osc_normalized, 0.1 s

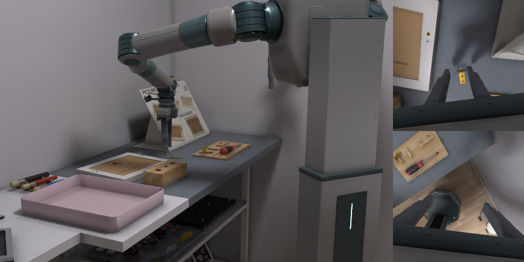R 489 -180 296, 0 0 -100, 0 -100 0, 128. L 602 319 53, 0 0 -100, 80 -60 0, 44. Base. Camera -1403 1071 580, 89 -40 -21, -40 -91 0

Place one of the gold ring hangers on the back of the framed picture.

[0.000, 0.000, 0.000, 0.000, 0.000, 0.000, -1.00, 0.003, -0.016, -0.035, -0.002, 0.002, -0.013, 0.32, 0.000, 0.000, 0.000]
